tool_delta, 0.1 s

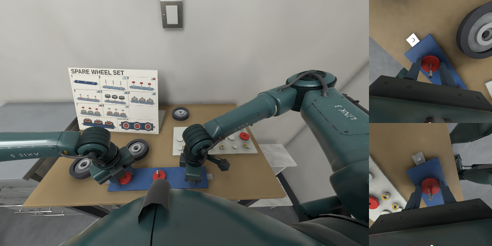R 30 454 189, -1 100 0, -13 0 -99, 44. L -219 455 181, 0 100 0, 74 0 67, 44. Base. Head -10 45. Camera 483, 0 70 71, 100 0 0

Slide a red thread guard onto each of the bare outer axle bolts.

R500500501500500500491 L500500500500500500491 B500500500
